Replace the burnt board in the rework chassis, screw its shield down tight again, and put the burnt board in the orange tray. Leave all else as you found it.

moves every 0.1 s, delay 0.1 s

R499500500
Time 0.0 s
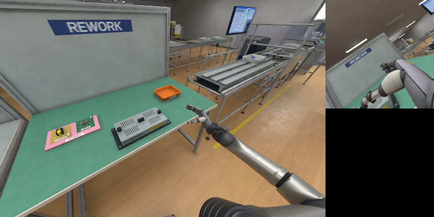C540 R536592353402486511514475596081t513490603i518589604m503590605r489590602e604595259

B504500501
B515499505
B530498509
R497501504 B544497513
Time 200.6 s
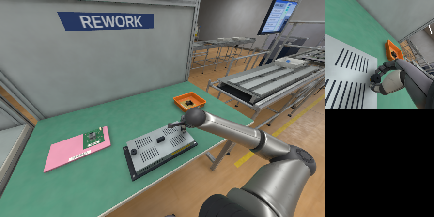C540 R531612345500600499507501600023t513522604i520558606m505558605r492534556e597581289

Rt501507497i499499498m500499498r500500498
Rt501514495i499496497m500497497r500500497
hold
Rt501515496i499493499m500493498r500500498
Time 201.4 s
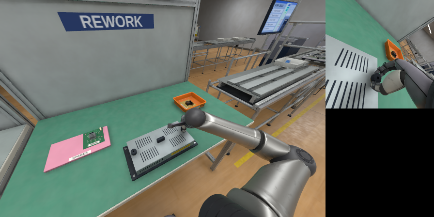C540 R531612345500600500510500600019t513523604i520555605m505555604r492534551e596581289

R499499500500521500500
R500499500500527499500r500501498
R500499500500531499500
R500499500500533499500
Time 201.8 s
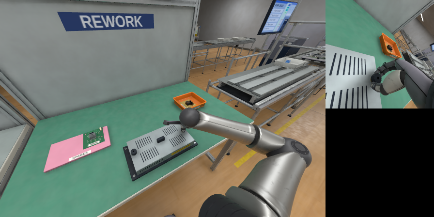C540 R531612345500600500532500595018t510524604i520555605m505555605r492534549e594576294

R500499500500534500500t506515496r500501499
R500499500500534500500
R499499500500531500500t509515496r500501499
R499499501500527500500
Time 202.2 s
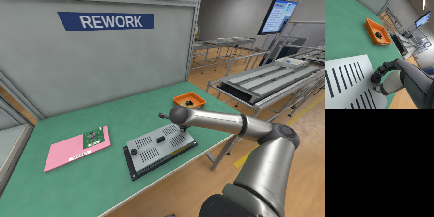C540 R531612345500600500567500575017t508525603i520554605m505554604r492535548e586569301

R499499501500518500500t511514496
hold
R498499501t513514496
hold
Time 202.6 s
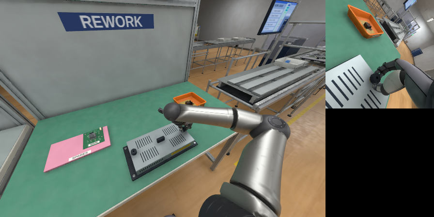C540 R531612345500600500583500556016t507525603i520555605m505553604r492536547e582565305

Rt514514495i499493498
R499500500500500500500
hold
hold
Rt512514496m499499500
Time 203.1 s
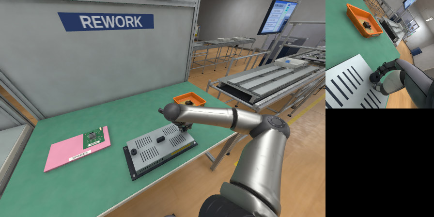C540 R531612344500600500583500555015t509526603i520555605m505551603r492536547e582565305

hold
R498499503t508509498i499495499
R497499503t502502500i500499500m501500500
R497499504t500499500i500501500m501501500
Rt501498500i500503500m501503500
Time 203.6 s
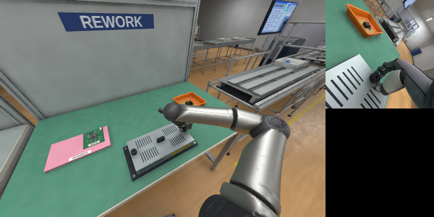C540 R531612344500600500583500555016t508525603i520556605m505551603r492536547e582565305

R497497502t502497500i500504500m500504500e498495500
R497489501t503495500i500505500m500506500r500500501e499490498
R499481500501499501500t505495500m500508501r500499504e501487495
R501476499502496503500t504495500i500503500r500498505e508491490
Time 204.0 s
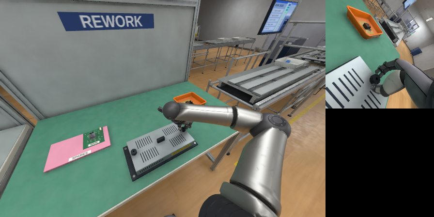C540 R531610345500600500583500555026t509520603i520560605m505557603r492536548e581563304

R505476498504491506500t503494501i500505500m500507501r500498506e519503483
R511476496507483511500t501487501i500513500m500513501
R517476495509477515500t500480501i500520500m500520501r500500503
R523474494511474518500t500477499i500522499m500524500
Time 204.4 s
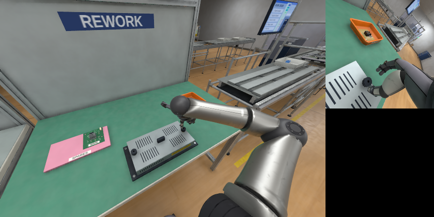C540 R533602344490599505575504566047t512510605i520569605m505569605r492534554e587564299

R526474494511474518500m500517500e529574457
R527476495512475518500i500508499e519568456
R527478495512474518500e511558456
R526479495512474518500e506549459
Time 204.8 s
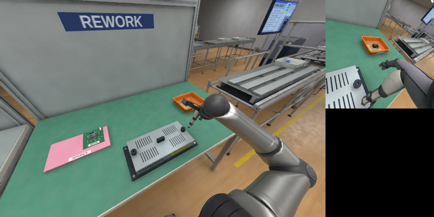C540 R541593343465593511549508587081t512490603i520589604m505589605r492534555e598588285

R525479496512474518500e500540467
R521482497510477516500
R516486498508482513500
R509492499505489507500
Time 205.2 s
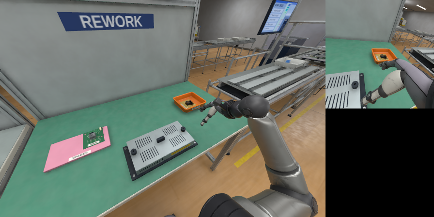C540 R549586342443582509519503598081t512490603i520589604m505589605r492534555e599604272

hold
hold
hold
hold
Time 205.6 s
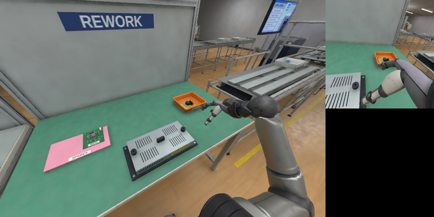C540 R551584341439579508512500599081t512490603i520589604m505589605r492534555e598607271

hold
hold
R498500500
hold
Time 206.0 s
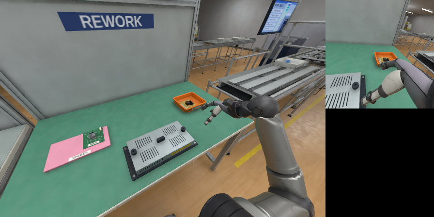C540 R551584342439579508512500599081t512490603i520589604m505589605r492534555e598607271

hold
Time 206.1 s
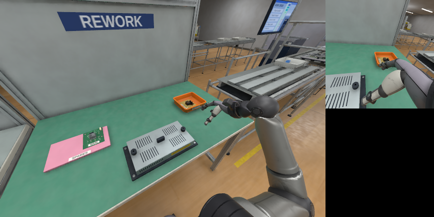C540 R550584342439579508512500599081t512490603i520589604m505589605r492534555e598607271

hold
hold
hold
hold
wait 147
done
